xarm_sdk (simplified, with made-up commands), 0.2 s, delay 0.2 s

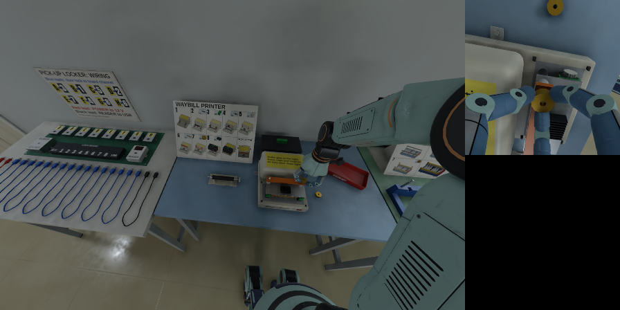R 399 -50 130, 0 0 -100, -94 35 0, 20, tips 0 -18 146, 15 9 147, -17 9 146. Base. Camera 50 217 692, 63 6 -78, 9 -100 0
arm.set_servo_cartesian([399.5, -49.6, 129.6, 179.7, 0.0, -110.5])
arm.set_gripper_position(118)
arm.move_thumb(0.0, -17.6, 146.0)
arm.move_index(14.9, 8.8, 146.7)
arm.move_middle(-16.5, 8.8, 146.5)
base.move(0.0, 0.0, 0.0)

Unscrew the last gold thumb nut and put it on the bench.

arm.set_servo_cartesian([399.8, -49.3, 137.7, 180.0, 0.1, -141.2])
arm.set_gripper_position(153)
arm.move_thumb(0.0, -20.7, 146.1)
arm.move_index(17.2, 11.0, 147.0)
arm.move_middle(-19.6, 10.0, 146.7)
base.move(-0.2, -0.2, 0.0)
